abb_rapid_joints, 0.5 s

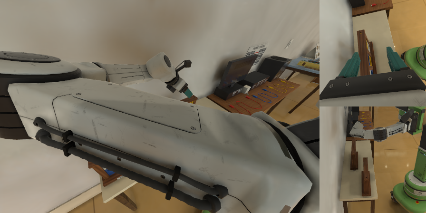R joints -21 99 106 110 -128 -39 -127, 612 -358 335, -34 -60 -73, -87 49 0, 70. Torso joints 517. Base. Head -60 41. Camera 485 122 646, 38 -65 -66, -86 -50 0
MoveAbsJ [-21.3,98.7,106.2,110.2,-128.1,-38.9,-126.6], vmax, fine, tool0;
g_MoveTo 69.7;
Set_torso [517.1];
Set_base [0.0,0.0,0.0];
Set_head [-59.8,41.2];

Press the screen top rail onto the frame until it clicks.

Stop;
